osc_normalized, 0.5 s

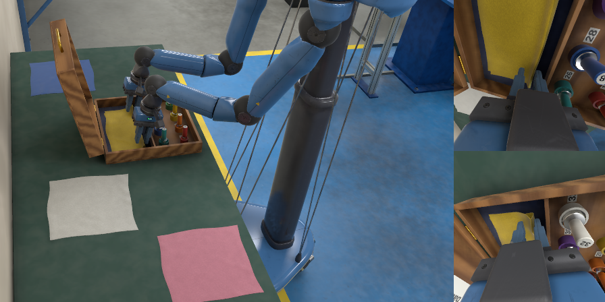R 495 -269 39, 21 0 -98, -98 2 -21, 22. L 501 -77 39, 21 -1 -98, -98 2 -21, 22. Base. Camera 803 1273 1162, -33 -69 -64, -93 34 11

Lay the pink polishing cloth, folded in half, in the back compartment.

[-0.051, -0.001, 0.220, 0.000, 0.000, 0.000, 0.54, -0.052, -0.002, 0.223, 0.000, 0.000, 0.000, 0.53, 0.000, 0.000, 0.000]
